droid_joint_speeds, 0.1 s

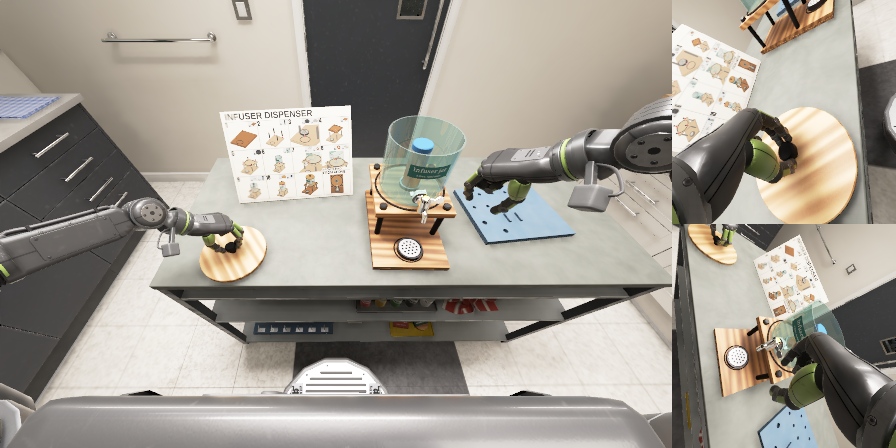R joints 85 83 -69 124 92 -66 -5, 412 -294 278, 13 -12 -98, 71 71 0, 22, tips 15 22 124, 15 72 126, 7 44 74, -10 40 66, -22 39 60. L joints 74 70 -98 96 109 -37 -45, 455 311 48, -1 0 -100, -58 82 0, 26, tips 15 -26 125, 24 -67 126, 6 -68 125, -10 -40 66, -21 -39 59. Torso joints 461. Base. Head 0 52. Camera 98 0 603, 62 0 -78, 0 -100 0

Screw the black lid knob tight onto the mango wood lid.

[0.00, 0.00, 0.00, 0.00, 0.00, 0.00, 0.00, 0.77, 0.000, 0.000, 0.000, 0.000, 0.000, 0.000, 0.000, 0.000, 0.000, 0.000, 0.000, 0.000, 0.000, 0.000, 0.000, 0.00, 0.00, 0.00, 0.00, 0.00, 0.00, 0.00, 0.91, 0.001, -0.030, -0.013, -0.001, 0.020, -0.006, 0.000, 0.015, -0.001, 0.000, 0.000, 0.000, 0.009, 0.000, -0.001, 0.000, 0.000, 0.000, 0.00, 0.00, 0.00]
